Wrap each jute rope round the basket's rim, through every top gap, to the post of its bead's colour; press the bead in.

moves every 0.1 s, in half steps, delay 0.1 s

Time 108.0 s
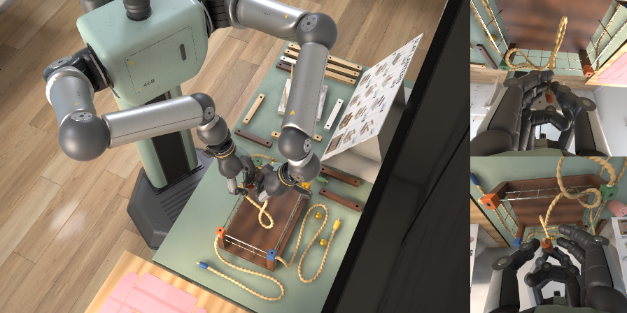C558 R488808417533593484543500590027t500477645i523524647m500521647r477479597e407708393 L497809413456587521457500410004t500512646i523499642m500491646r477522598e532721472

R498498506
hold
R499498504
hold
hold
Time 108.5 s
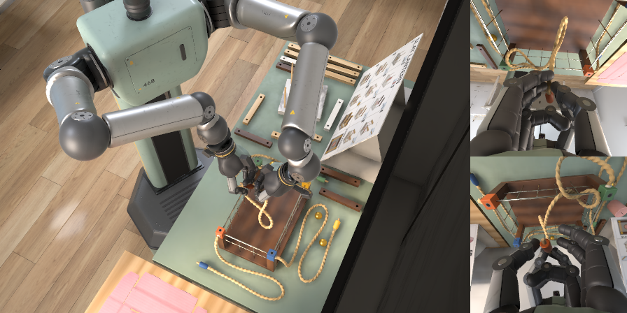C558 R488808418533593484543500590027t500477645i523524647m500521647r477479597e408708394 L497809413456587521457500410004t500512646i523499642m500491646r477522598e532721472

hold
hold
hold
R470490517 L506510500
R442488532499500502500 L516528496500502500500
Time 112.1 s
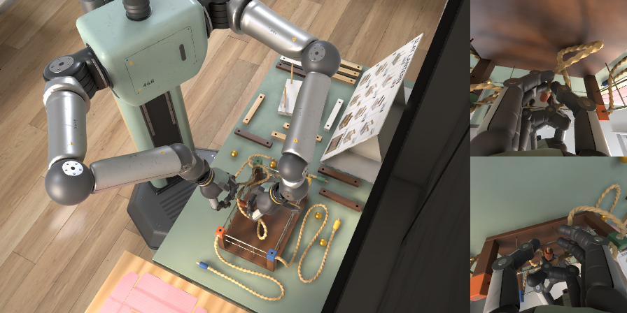C558 R473838424538593503546479586027t500477645i523524647m500521647r477479597e394732381 L489840415451586517468500405004t500512646i523499642m500491646r477522598e537743471

R511492497469502514500 L475494514501500502500
R509500496481502507500 L488496505
R503502497
R499500498498500501500
L498498501
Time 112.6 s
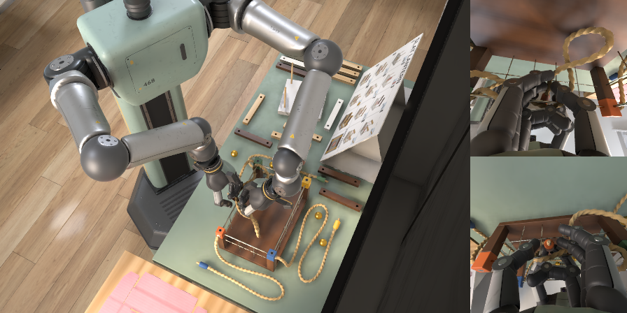C558 R475837422529594484547500588027t500477645i523524647m500521647r477479597e414724390 L484839418450585518468500405004t500512646i523499642m500491646r477522598e538744472

hold
hold
hold
R498494501
R499490502500498500500
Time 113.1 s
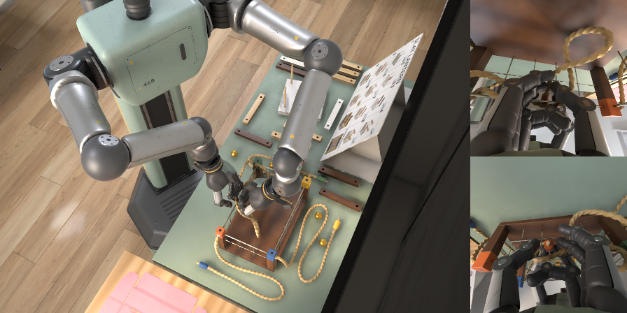C558 R475837422529594484547500588027t500477645i523524647m500521647r477479597e414724390 L485839418450585518468500405004t500512646i523499642m500491646r477522598e538744472

R499490502
hold
hold
hold
hold
hold
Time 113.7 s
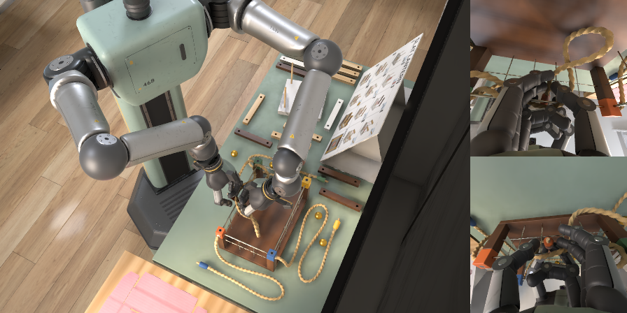C558 R475835422529595484547500589027t500477645i523524647m500521647r477479597e414723390 L485839418450585518468500405004t500512646i523499642m500491646r477522598e538744472

R497500503
hold
hold
hold
Rt500507500m500493499
hold
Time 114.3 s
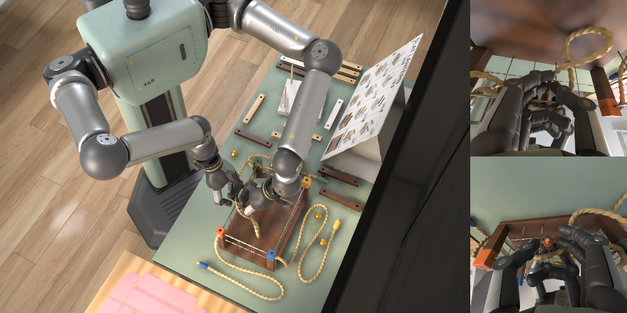C558 R475835423529595484547500589027t500477645i523524647m500521647r477479597e414723390 L485839418450585518468500405004t500512646i523499642m500491646r477522598e538744472

Rm500493499
Rm500493499
Rm500493499
Rt500502500m500493499
Rt500503499m500493499
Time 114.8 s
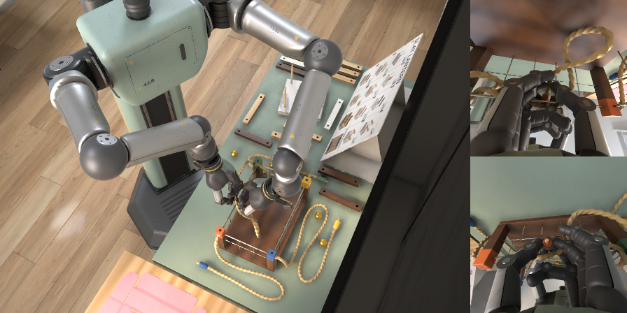C558 R475835423529595484547500589013t500482645i523524647m500513646r477479597e414723390 L485839418450585518468500405004t500512646i523499642m500491646r477522598e538744472

Rt500505498m500492498
Rt500507498
Rt500508497
Rt500509497
hold
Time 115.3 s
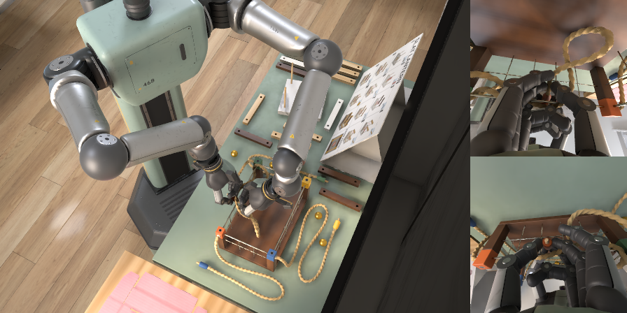C558 R475835423529595484547500589011t500483645i523524647m500512647r477479597e414723390 L485839418450585518468500405004t500512646i523499642m500491646r477522598e538744472

Lt500504499i500489505m500493501
Li500484505
Li500485504
Li500489502m500497500
hold
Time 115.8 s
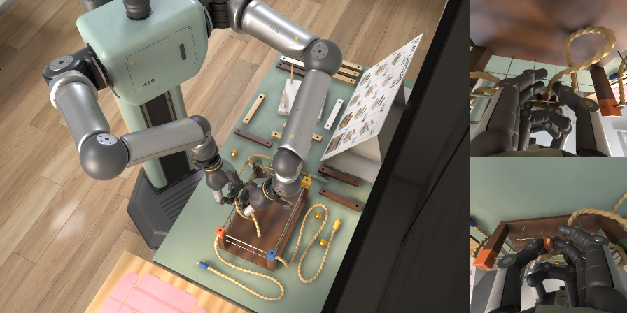C558 R475835423529595484547500589011t500484645i523524647m500513648r477479597e414723390 L485839418450585518468500405013t500515645i523485646m500484647r477522598e538744472

Lt500501500
Li500498500
hold
hold
hold
R478486511 L518476497
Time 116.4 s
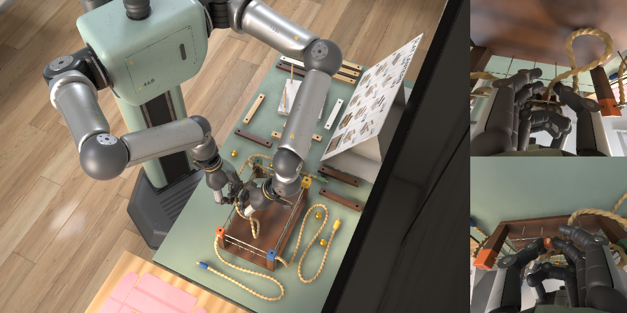C558 R475835423529595484547500589011t500484645i523524647m500513648r477479597e414723390 L485839418450585518468500405015t500516645i523481647m500484647r477522598e538744472

R457472519499500498500 L539450492500502500500
R457454519497498495500 L561430498499508498500
R467442516498496493500e465456501 L572422511497512497500
R474432512504502495500e452450499 L577420523495514496500
R481426509513512497500e438454498 L573426535495514496500
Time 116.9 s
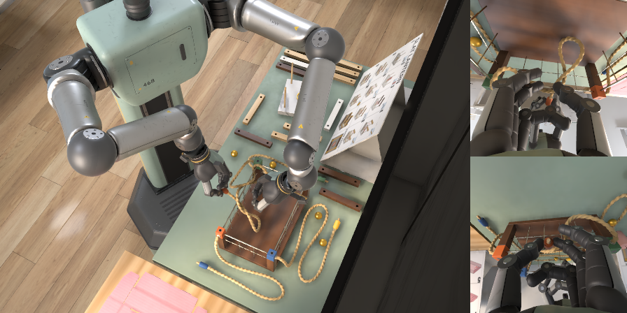C558 R467827426532593484545500589011t500484645i523524647m500513648r477479597e408716390 L497826417451585519463499407015t500516645i523480647m500484647r477522598e539733475

R488418505526524505500 L567432550493516496500
R493412502540536511500 L561440566490516497500
R501404498555550517500 L551448580488514499500
R505402497566560522500 L541458584485514500500
R507404496572564524500e438518483 L532466573487512501500
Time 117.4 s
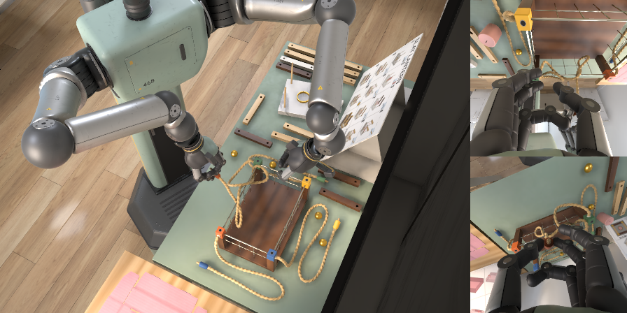C558 R464804427524597504568480571011t500484645i523524647m500513648r477479597e388706388 L515809432456588517451492413015t500516645i523480647m500484647r477522598e546719492

R508412494572564524500e449530482 L523476554492508500500
R506422493574564525500e456546478 L510486530
R504428495570560523500 L503494511500502500500
R496428499546540515500 L498498501500502500500
R487426509521520508500 L498498501
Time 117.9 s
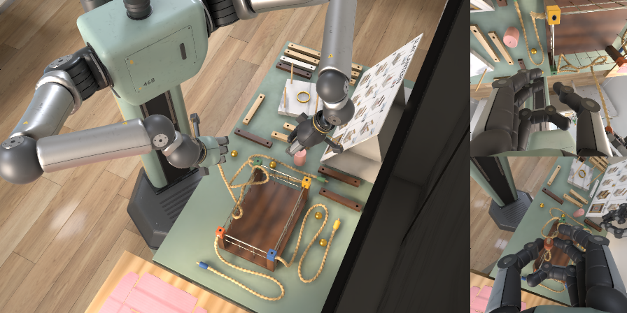C558 R467781427521582553597474501011t500485645i523524647m500513648r477479597e373715383 L521803444457589514445486417015t500516645i523480647m500484647r477522598e551716507

R485422517
R483422518502500501500e486470515
R483422516e485466517
R484428512
R490454508
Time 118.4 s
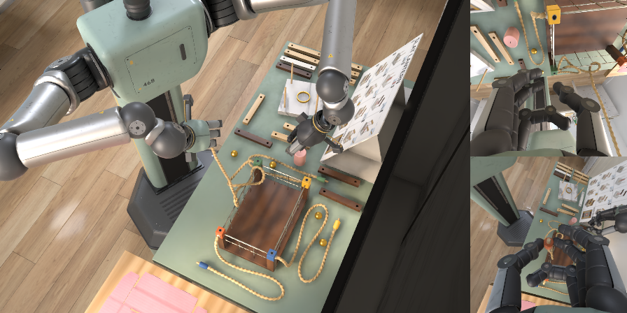C558 R463758430523577559597478491011t500485645i523524647m500513648r477479597e366710386 L521803444457589514445486418015t500516645i523480647m500484647r477522598e551716508

R495484505
hold
hold
hold
R498500501
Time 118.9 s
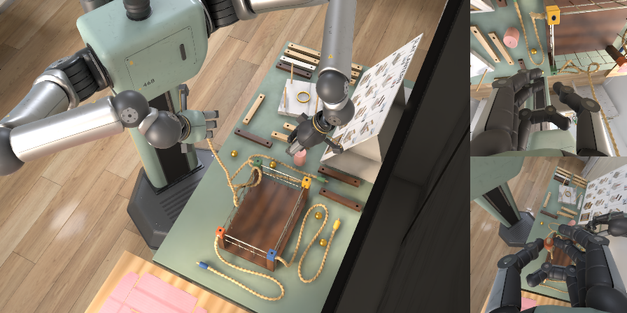C558 R462755430523577559597478491011t500485645i523524647m500513648r477479597e366709386 L521803444457589514445486418015t500516645i523480647m500484647r477522598e551716507

R498496501
R495478505
R490462508
R487454509
R489458509
R494474507
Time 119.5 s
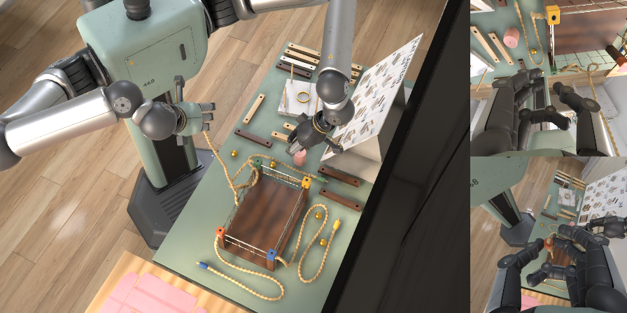C558 R460746432523577559597478491011t500485645i523524647m500513648r477479597e364706388 L521803444457589514445486418015t500516645i523480647m500484647r477522598e551716507

R497490503
hold
hold
hold
R495486505
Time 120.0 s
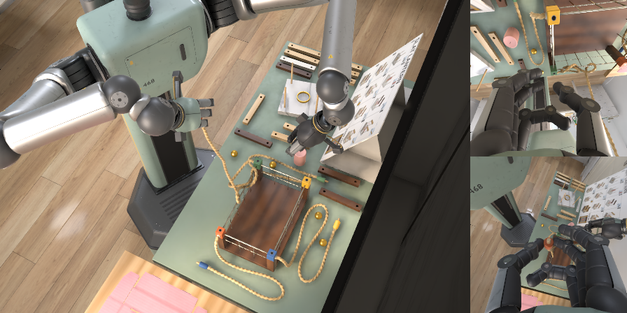C558 R460745432523577559597478491011t500485645i523524647m500513648r477479597e364705388 L521803444457589514445486418015t500516645i523480647m500484647r477522598e551716507

R492472506
R492468508
R492470508
R495480505
hold
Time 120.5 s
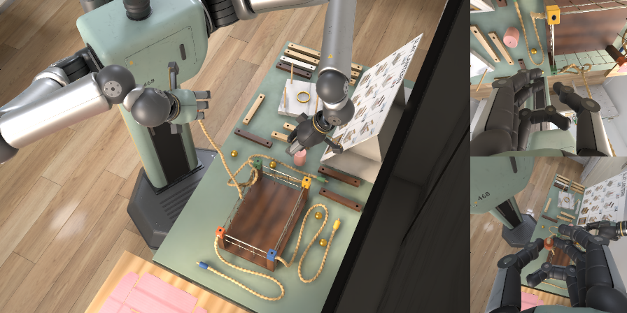C558 R458738433523577559597478491011t500485645i523524647m500513648r477479597e364703390 L521803444457589514445486418015t500516645i523480647m500484647r477522598e551716507

hold
hold
hold
hold
hold
hold
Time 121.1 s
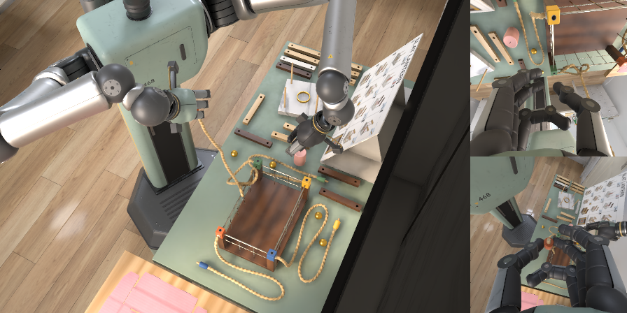C558 R458738433523577559597478491011t500485645i523524647m500513648r477479597e364703390 L521803444457589514445486418015t500516645i523480647m500484647r477522598e551716507

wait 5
R498502456516518500500e476526489
R498506410535536501500e454558477
R495508389541542501500
R495510389541542501500
R497514398538536504500
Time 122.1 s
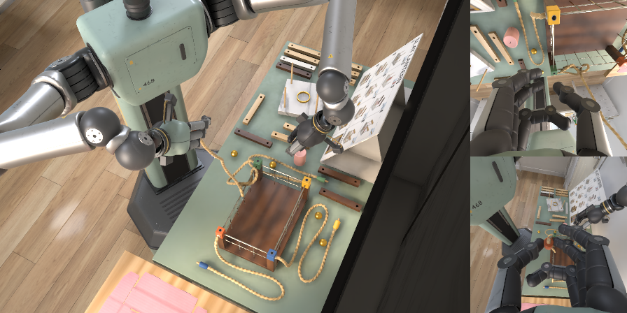C558 R459739414538562568592485463011t500485645i523524647m500513648r477479597e356713386 L521803444457589514445486418015t500516645i523480647m500484647r477522598e551716507

R501518407536530506500
R505522414531522507500
R507528415529516508500
R507532415529514508500
R507532415529514508500
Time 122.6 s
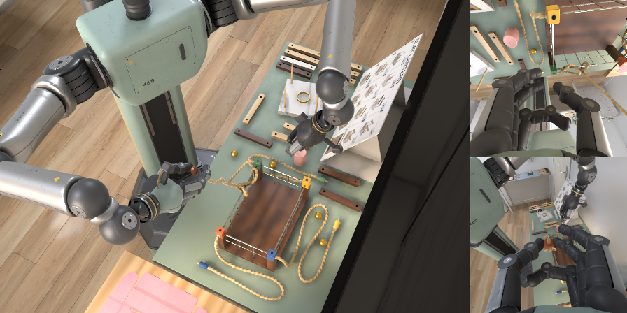C558 R460745389551542575581506441011t500485645i523524647m500513648r477479597e355724383 L521803444457589514445486418015t500516645i523480647m500484647r477522598e551716508

R506532417528514510500
R506530419528516510500e550506491
R506530419529516508500e552514493
R503530422527514507500
R503516453517508505500
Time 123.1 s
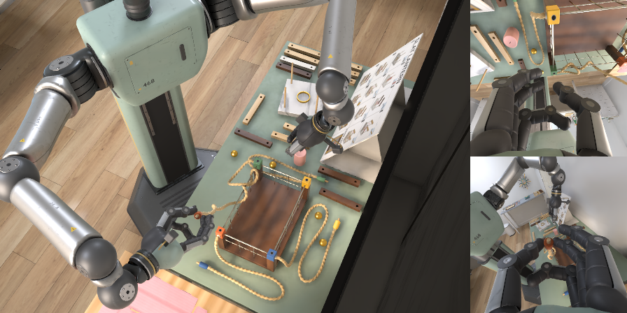C558 R462754365559525577571530436011t500485645i523524647m500513648r477479597e367727380 L521803444457589514445486418015t500516645i523480647m500484647r477522598e551716508

hold
R499498504
hold
hold
hold
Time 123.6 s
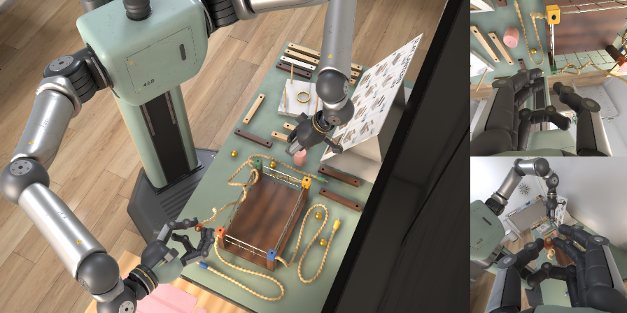C558 R462755361561522577569534436011t500485645i523524647m500513648r477479597e371728379 L520803444457589514445486418015t500516645i523480647m500484647r477522598e551716508

hold
R501498504
hold
hold
R499498504
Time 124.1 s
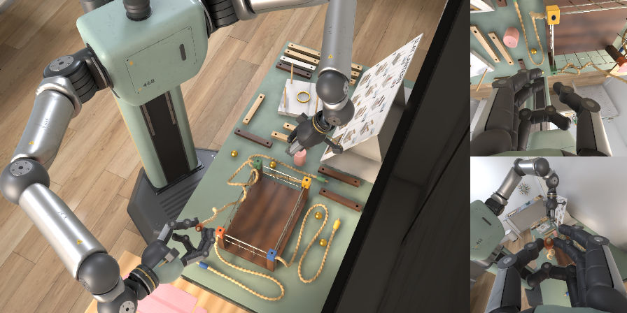C558 R462755361560522577569534436011t500485645i523524647m500513648r477479597e372728379 L521803444457589514445486418015t500516645i523480647m500484647r477522598e551716508

hold
R498494499
R495478488
R493464479
R495472486
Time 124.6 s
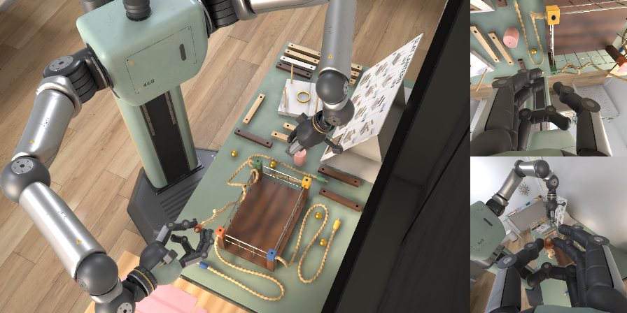C558 R461751358561522577569534436011t500485645i523524647m500513648r477479597e374725380 L521803444457589514445486418015t500516645i523480647m500484647r477522598e551716508

R508492500496496501500
R555506511480480505500
R594510520466466509500
R595508524466466511500
R571506522473474507500
